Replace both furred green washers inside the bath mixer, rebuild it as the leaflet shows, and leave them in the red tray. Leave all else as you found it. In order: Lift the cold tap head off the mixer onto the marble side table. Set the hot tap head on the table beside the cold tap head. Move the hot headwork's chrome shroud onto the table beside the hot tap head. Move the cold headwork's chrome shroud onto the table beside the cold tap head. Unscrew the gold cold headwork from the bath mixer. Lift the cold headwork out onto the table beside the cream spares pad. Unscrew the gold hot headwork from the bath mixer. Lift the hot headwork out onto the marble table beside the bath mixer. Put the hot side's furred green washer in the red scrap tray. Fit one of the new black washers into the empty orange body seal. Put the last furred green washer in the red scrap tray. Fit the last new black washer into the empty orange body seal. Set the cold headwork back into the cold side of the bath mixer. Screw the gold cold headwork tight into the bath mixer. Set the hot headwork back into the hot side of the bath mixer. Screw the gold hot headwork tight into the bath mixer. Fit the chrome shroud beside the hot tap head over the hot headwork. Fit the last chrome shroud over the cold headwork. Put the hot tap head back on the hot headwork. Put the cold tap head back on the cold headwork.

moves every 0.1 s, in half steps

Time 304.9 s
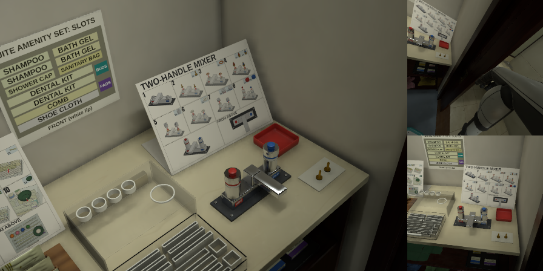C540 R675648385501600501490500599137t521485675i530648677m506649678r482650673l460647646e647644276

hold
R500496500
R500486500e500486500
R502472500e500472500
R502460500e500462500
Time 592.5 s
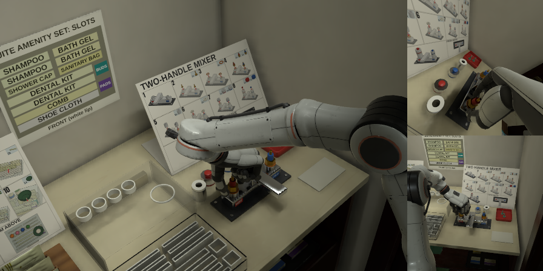C540 R507719460500600499556501583022t521536676i521598678m509562602r486558592l470556583e571611379

R502494498502402502500m500500503
R502496498502406502500m500500503r500499502
R504496498502410504500m500500503
R504496498500416504500
R504496500500430504500
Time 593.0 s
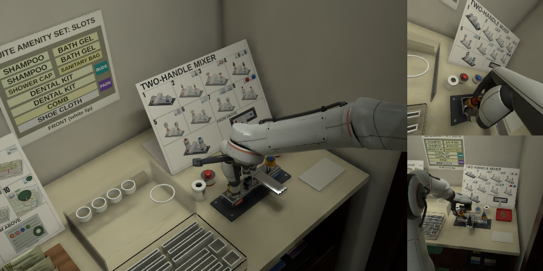C540 R507719460501600499484501599022t521536676i521598678m509561605r486557594l470556584e586606372

R502496502502450504500
R502496502500462504500
R502496500500468502500
R502496500500470502500
R502498500500470502500
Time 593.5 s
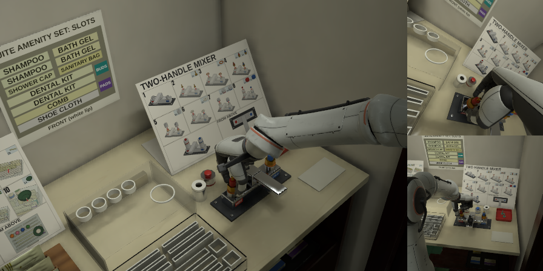C540 R507719460501600499451501587022t521536676i521598678m509561605r486557594l470556584e591604370

R504498502500470502500
R504498502498470502500
R502498500498470502500
R502498500500470502500
R502498500500472502500
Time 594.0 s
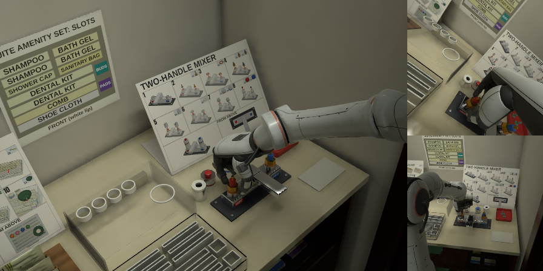C540 R507719460501600500428500570022t521536676i521598678m509561605r486557594l470556584e592605371

R502498500498472502500
R502500502498472502500
R500500500498470502500
R500498500498468502500
R500498500498460502500
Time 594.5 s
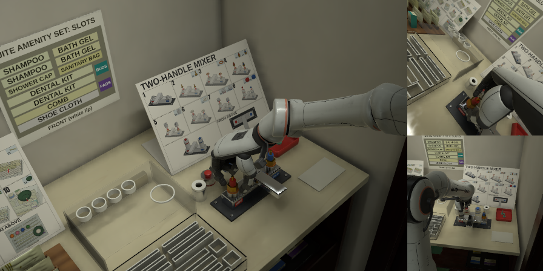C540 R507719460500600500409500542022t521536676i521598678m509561605r486557594l470556584e590606376

R502498500498452502500
R502498500498448502500
R500498500498444502500t500501501
R500500500498430500500t500503501i500497501
R502500500498416500500t500504500
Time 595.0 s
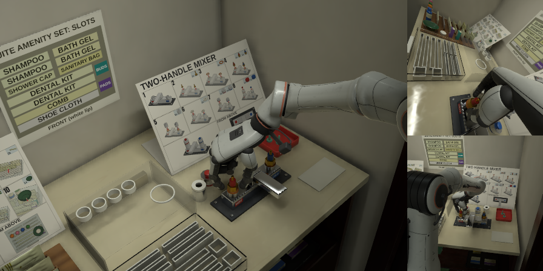C540 R507719460500600501401500490020t521538677i521596678m509561605r486557594l470556584e586609386

R504500500496418500500t500506500i500495500
R502500500496430498500t500505500i500493500
R502500500496456498500t500504500i500493500
R502500498496480498500t500505500i500494500
Rt500500499i501493500
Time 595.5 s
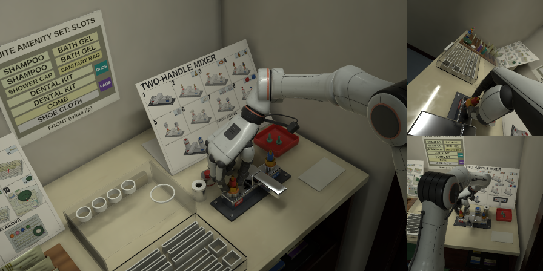C540 R507719460500600500415500447010t521544677i522589679m509562605r486557594l470556584e580616399

Rt501504499i501494499
Rt501511497i502487496m500500496r500500497l500500498
Rt502519495i503481493m500499495r500500496l501500496
Rt502521494i503480493m500500495r500500496l501501496
R502498500500516500500m500500495r500500496l501501496
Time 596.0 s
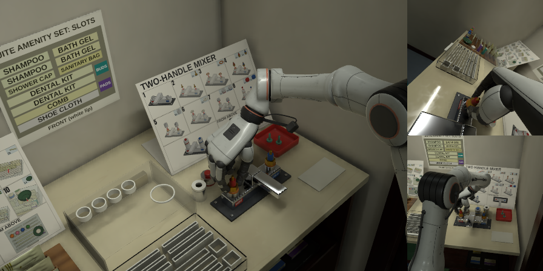C540 R507719460501600499414500449008t521545676i522586678m509562600r486557590l470556580e579616400

R502498500500540500500t503520494m500500495r500500496l501501497
R502498498502564500500m500500496r500501496l500501497
R502498498502580500500m500500496r500501496l500501497
R504498498502586500500m500500496r500501496l500501497
R504498498502574502500m500500496r500501496l500501497
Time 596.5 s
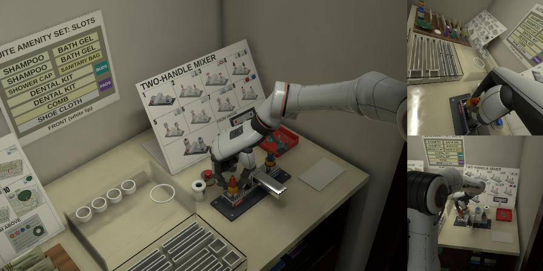C540 R507719460501600498401501512008t521545676i522586678m510562593r486558583l469558575e586609386

R502498498504560502500m500501496r500501497l500501497
R502498498504554500500
R502498498502550498500m500502498r499502498l500501499
R502498498502542498500
R502498498502534500500
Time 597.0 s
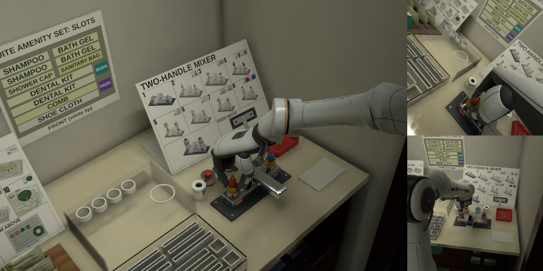C540 R507719460500600498416501555009t521545676i522586678m510564589r486560580l469560572e591605375

R502500498502530500500
R502500498502530498500
R502498498502528498500
R502498498502528500500
R502500498502530500500
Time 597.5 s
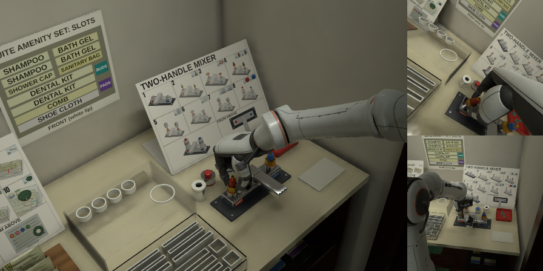C540 R507719460499600499435500576009t521545676i522586678m510564589r485560580l469560572e592605371

R502500498502530498500
R502500498500530498500
R502500498500532498500
R502500498500532498500
R502500498502530498500
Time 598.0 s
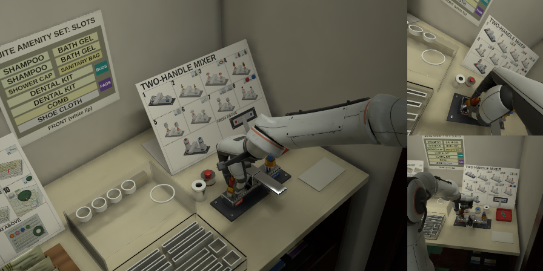C540 R507719460499600499459501591009t521545676i522586678m510564589r485560580l469560572e591604370

R502500498502532498500
R502500498500534498500
R502500498500550498500
R502500498500572498500
R502500498502586498500
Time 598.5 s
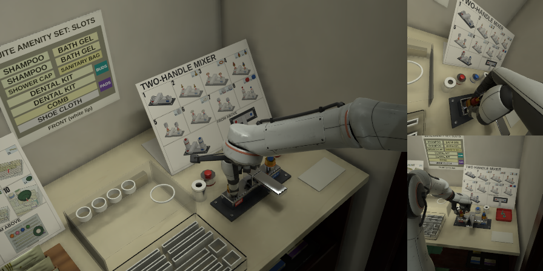C540 R507719460498600499508501600009t521545676i522586678m510564589r485560580l469560572e585606372

R502500498502596498500
R500498500500600496500
R500498500498602496500
R500500500498604496500
R502500500500608498500
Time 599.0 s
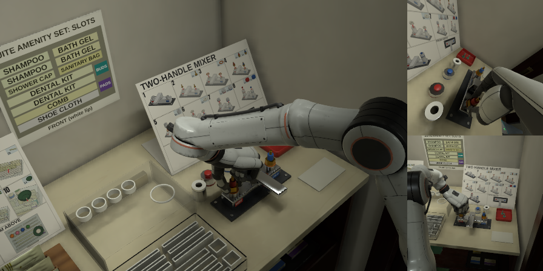C540 R507719460499600501586500551009t521545676i522586678m510564589r485560580l469560572e564615384

R502500500498610498500
R502500500498608498500
R502500500498606498500t503515496i502485495
R502500500498588500500t501505499i501495499
R502500500498566500500t500499500i500501500
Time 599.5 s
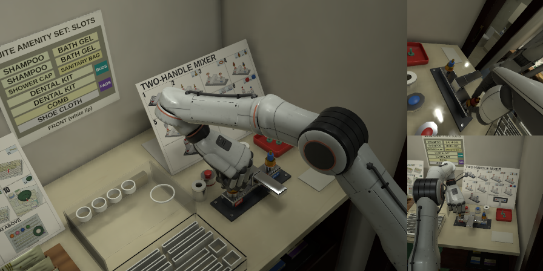C540 R507719460501600502592500462011t521544677i522587679m510564589r485560580l469560572e551632401

R502498500498536500500t500499500i500501500
R502500500498508502500t500499500i499502500
R502498500498476502500t500498500i499502500
R502498500498448500500t500494500i499506500m500499502r500499502l500499502
R502498500500422500500t501492500i500508500m499501505r501496504l500500504
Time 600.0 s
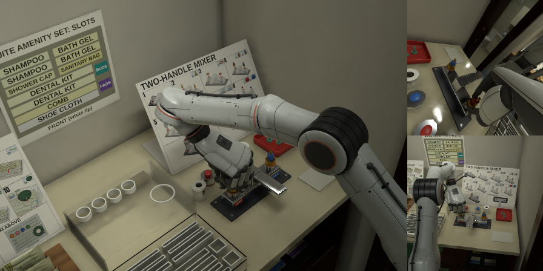C540 R507720460500600500597500477019t520539677i521593679m510564590r486559581l468559573e551632401

R502498500502402502500t501496500i500506499m499499507r500498508l501498505
R502494498502390502500m500498511r500499506l501497508
R502494498502390500500m500498508r500500504
R502496500502392500500m500500503r500500503l500500502
R502496500502396500500i500499500m500500503r500500503l501500502
